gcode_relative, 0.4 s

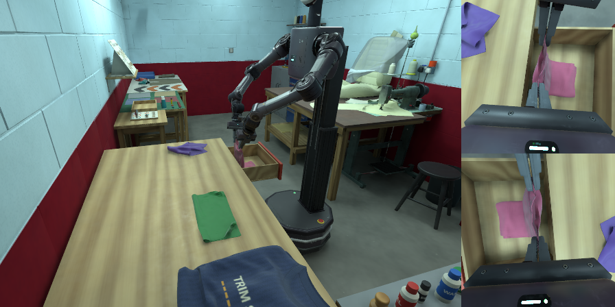R 485 -59 846, 16 29 -94, 99 -3 16, 3. L 486 55 855, 17 -45 -87, -98 -4 -17, 2. Base. Camera 937 1391 1463, -25 -87 -42, -96 28 0

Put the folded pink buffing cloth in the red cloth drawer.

T1 G91 G1 X18.7 Y3.3 Z-33.7 A-0.2 B0.8 C0.1 S0.2
T2 G91 G1 X15.7 Y2.9 Z-34.1 A1.4 B0.5 C0.0 S0.0
